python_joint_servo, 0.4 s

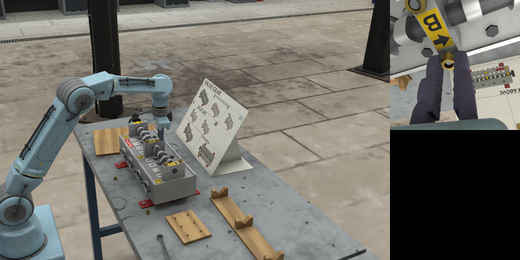R joints 0 30 16 75 -35 91 -2, 608 93 186, -1 0 -100, 16 99 0, 12. Torso joints 439. Base. Camera 83 -1295 922, 39 81 -43, 90 -43 1
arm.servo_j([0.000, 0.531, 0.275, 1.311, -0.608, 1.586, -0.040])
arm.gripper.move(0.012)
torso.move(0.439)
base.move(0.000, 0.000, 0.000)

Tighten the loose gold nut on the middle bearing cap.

arm.servo_j([-0.113, 0.528, 0.078, 1.297, -0.509, 1.579, 0.743])
arm.gripper.move(0.000)
